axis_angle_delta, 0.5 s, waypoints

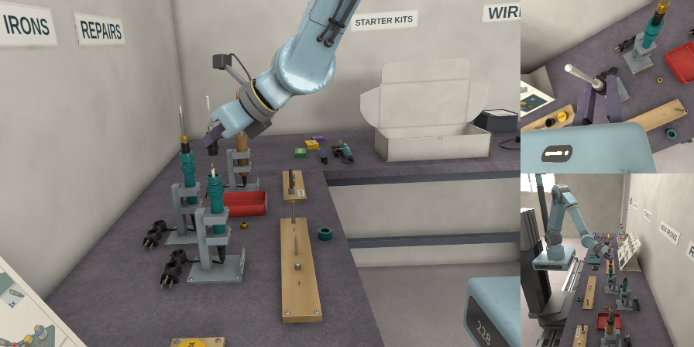R 528 -309 258, 78 -25 -57, -30 -95 1, 16. Base. Camera 411 347 404, 6 -95 -31, -100 -4 -7

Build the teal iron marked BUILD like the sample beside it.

position: 0.4 -0.2 -0.8; rotation: -0.60 -0.69 0.41 0.2; gripper: 0.0
base: 0.0 0.0 0.0
